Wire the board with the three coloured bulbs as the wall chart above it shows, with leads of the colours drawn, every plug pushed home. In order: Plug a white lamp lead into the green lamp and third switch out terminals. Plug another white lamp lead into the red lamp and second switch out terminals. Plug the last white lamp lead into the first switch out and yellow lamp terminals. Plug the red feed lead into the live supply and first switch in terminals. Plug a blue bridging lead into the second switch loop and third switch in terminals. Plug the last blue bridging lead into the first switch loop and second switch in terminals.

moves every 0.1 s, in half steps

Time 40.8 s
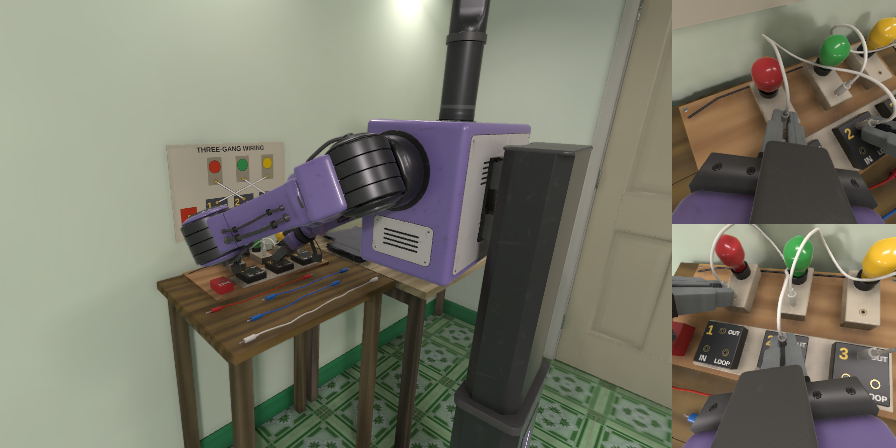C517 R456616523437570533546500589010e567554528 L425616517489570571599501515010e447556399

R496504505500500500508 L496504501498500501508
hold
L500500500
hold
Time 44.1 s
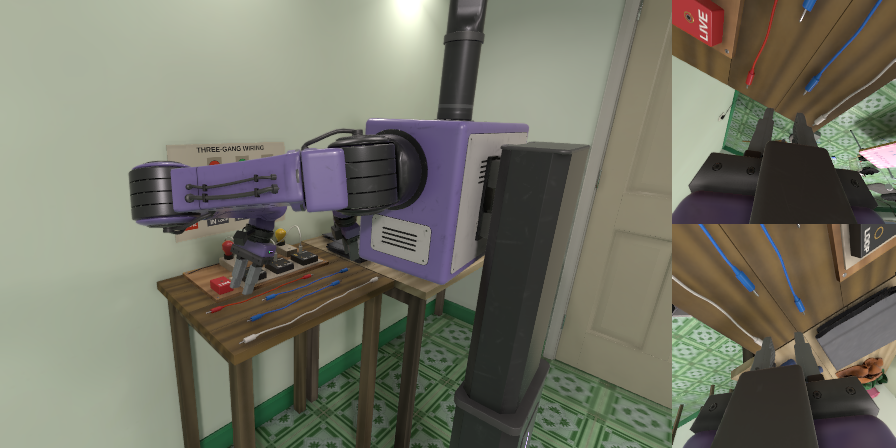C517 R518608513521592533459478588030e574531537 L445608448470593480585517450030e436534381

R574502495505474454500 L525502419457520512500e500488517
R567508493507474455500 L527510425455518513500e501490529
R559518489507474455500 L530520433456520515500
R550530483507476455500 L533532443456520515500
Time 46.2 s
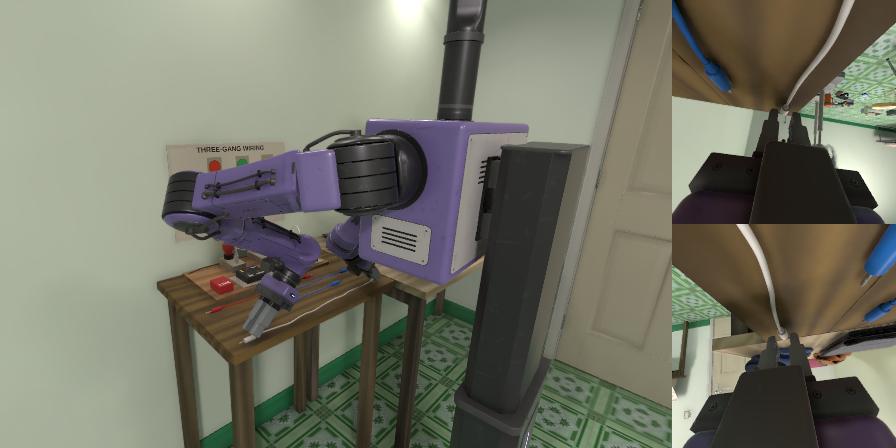C517 R535625509551571549430501571018e559539530 L454624428450570450570500429018e441541397

R501520502 L499520498
hold
L500504500
hold
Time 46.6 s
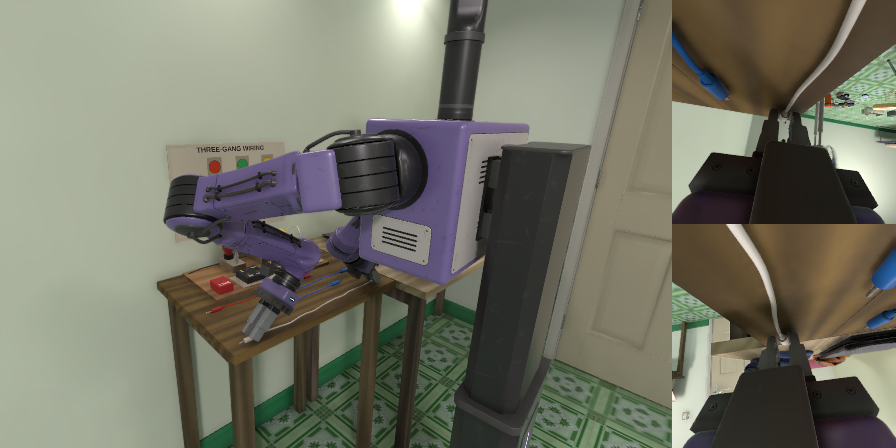C517 R536626509550571550429500571018e559541530 L454626428449570450570500429018e441542397

R500502500500500500482 L500502500500500500482
hold
hold
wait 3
R498494501498502504500 L500496503503498498500
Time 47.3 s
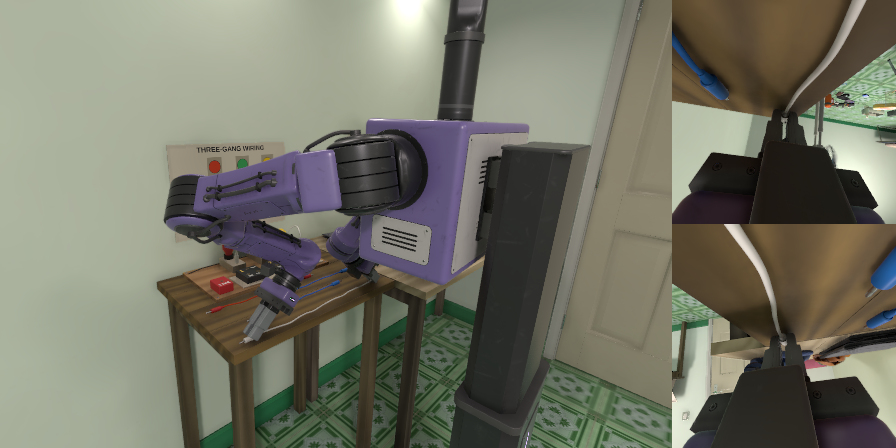C517 R535626509550570550429500571010e559541529 L454626428449570450570500429010e441542398

R494484502496504508500 L498486507508494497500
R486466508494508515500 L496470515514490495500
R477448512491512522500e541466525 L497452522522484493500e485470469
R470430517487516527500e554458529 L497436530528480491500e481460462
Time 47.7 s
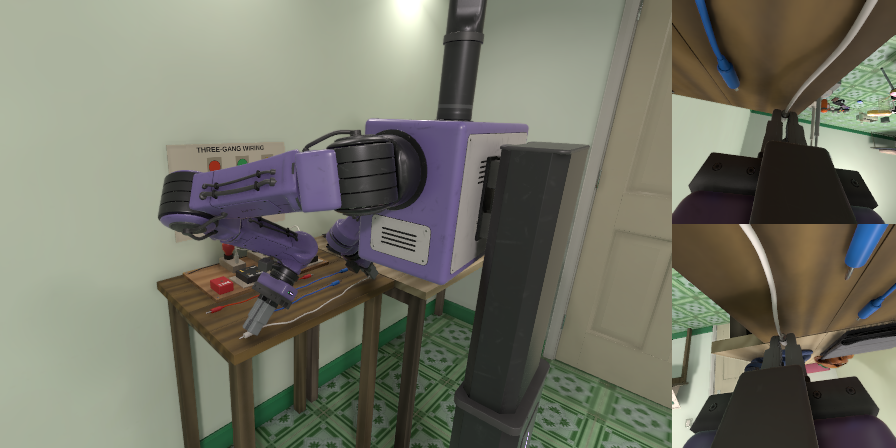C517 R534622510547575546432498573010e562538532 L454623430453575453573503432010e440539395

R464418519485520531500e564454530 L496426535534474489500e480458453
R459416525485522534500e567456527 L494422539536472488500e483456453
R451422529486522535500e565464521 L493424545537472490500e484464452
R441434539485522536500 L488432554537472490500
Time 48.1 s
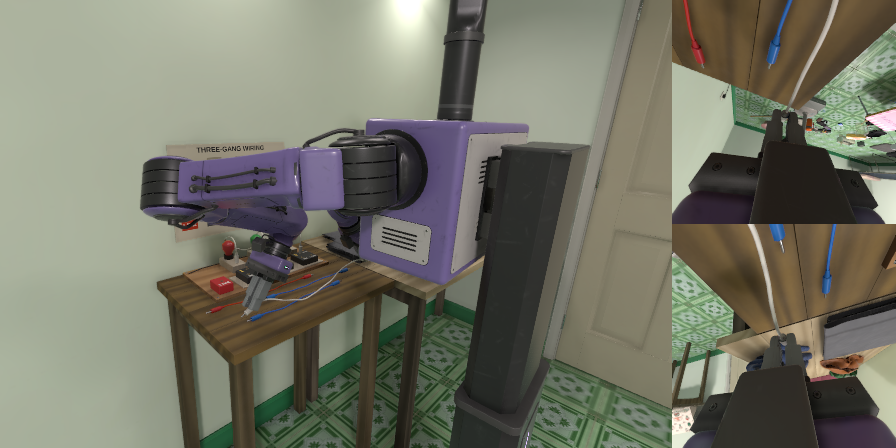C517 R527609514537586534442493581010e573531537 L453610436464586462583510445010e437532387

R432448543485520536500 L486444565537472490500
R424460552485522536500 L482456576539472489500
R417470556485520536500e528504504 L482468586539472489500
R413474560485522536500e518512501 L478472591539472489500
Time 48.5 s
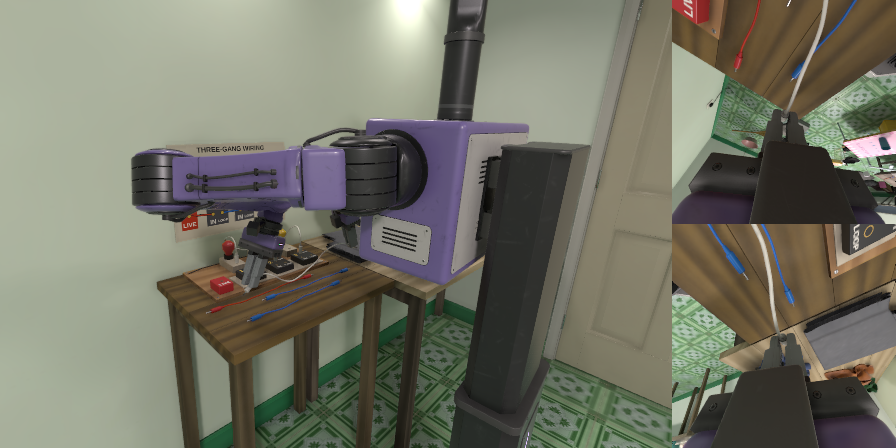C517 R515601521522595523454490588010e579529538 L450602447474594477591515462010e436530384

R413476560485520536500 L476476595539472489500e501512502
R413474560485522536500 L476476595539474489500e502512506
R413474560486522538500 L476476595539474489500e502514506
R410472560486522538500 L476474595539474489500e503512510
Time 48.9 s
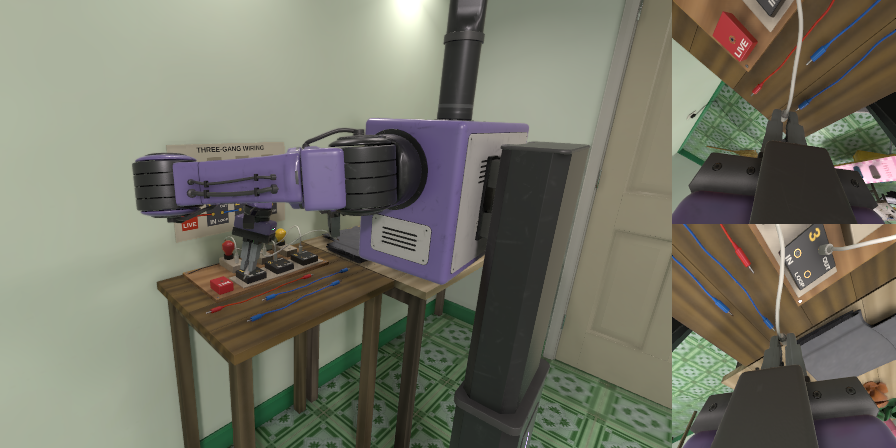C517 R501597531505599512467490594010e580531538 L446598463483598494597516480010e436531385

R410474560486520538500 L477474597539472489500e505516516
R410474560486520538500 L476474598539472489500
R411474561486520538500 L474474596539472489500
R413476560486522538500 L474474596539472489500
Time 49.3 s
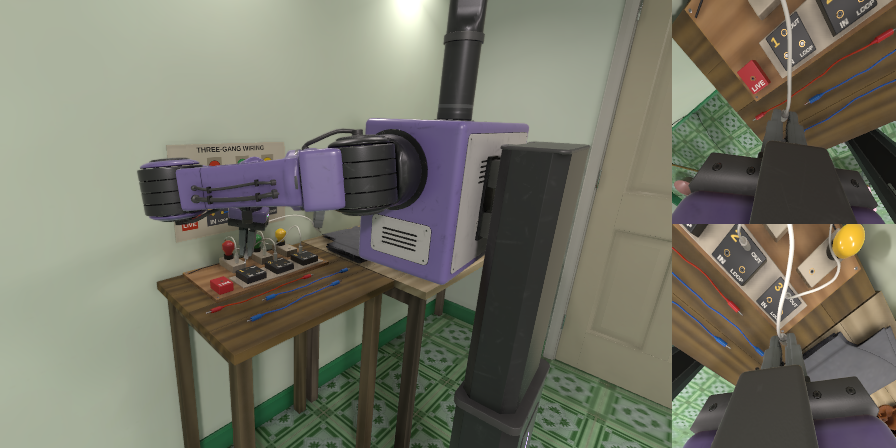C517 R486593540485599504480493598010e578532537 L442594478489599513599511498010e437533388

R415480556486522538500 L475474593540472490500e506514518
R423496547487520540500 L478484588541474492500e506520515
R433512540490518540500 L481496582541474495500e507530510
R445534531494516542500 L485520571542476499500
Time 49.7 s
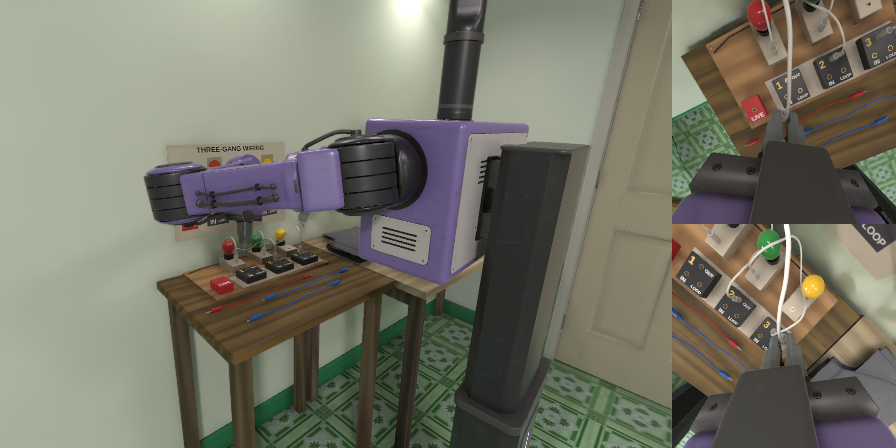C517 R473591549465594499493498600010e576535537 L438591493491594533599505515010e438536391

R457548522497516542500 L490536560542476503500
R465558516499516543500e531554492 L494554549543478508500
R472562513499514543500 L497564540542478509500
R479564508500514540500 L497568530542480509500
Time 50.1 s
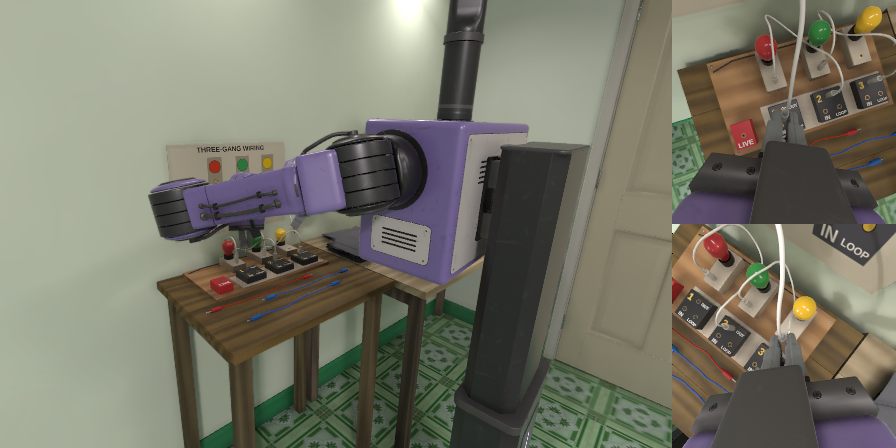C517 R467599553444583502502499600010e579542536 L436597502482584552596502529010e439543390

R484562505500512537500 L500568520536482508500e517562482
R488554501500510527500 L501560512530486507500
R493544498500506520500 L503550508521490505500
R497532500 L502534503512494503500
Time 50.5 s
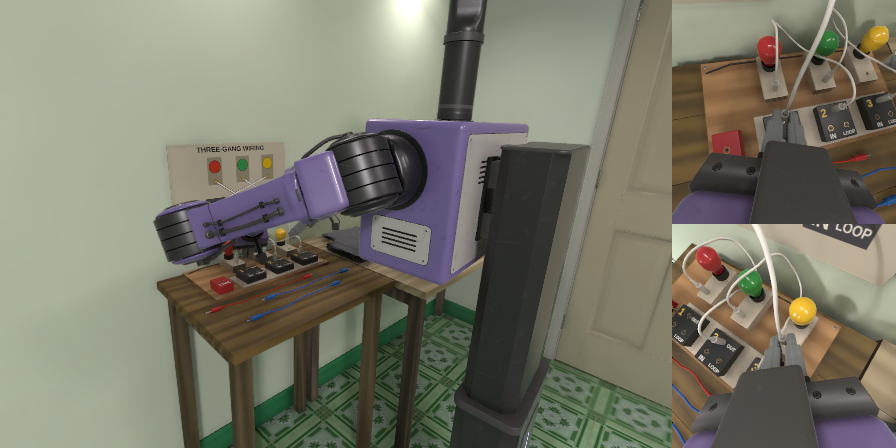C517 R464608554431572506508500600010e582549534 L436607505474573564592500538010e442551388

R499522498 L501522502
hold
L500506500
hold
